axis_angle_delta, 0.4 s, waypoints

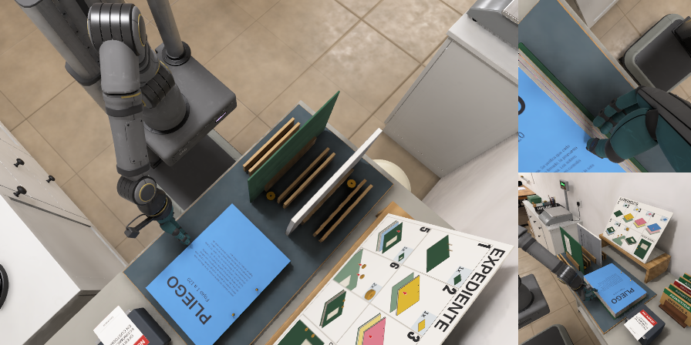R 391 -210 898, 88 0 -48, -48 0 -88, 15, tips 13 26 104, 20 54 106, 6 53 105. Base. Camera 605 -162 1833, -21 21 -95, 72 69 0

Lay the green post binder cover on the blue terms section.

position: -1.7 0.6 6.8; rotation: -0.12 0.24 0.96 25.1; gripper: 2.2; thumb: 0.0 -0.4 0.0; index: 0.0 0.3 0.0; middle: 0.0 0.4 0.0
base: 0.0 0.0 0.0
